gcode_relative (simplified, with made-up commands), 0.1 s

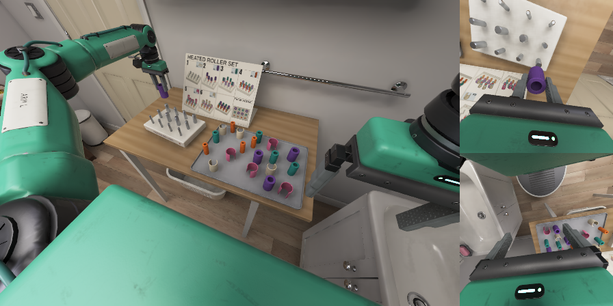R 269 -104 347, 0 1 -100, 0 100 1, 110. L 669 616 179, 0 0 -100, 0 100 0, 37. Camera 126 31 559, 59 24 -77, 38 -92 0

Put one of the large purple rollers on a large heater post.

T2 G91 G1 X-0.8 Y1.1 Z-4.7 A0.0 B0.0 C0.0 S32.2
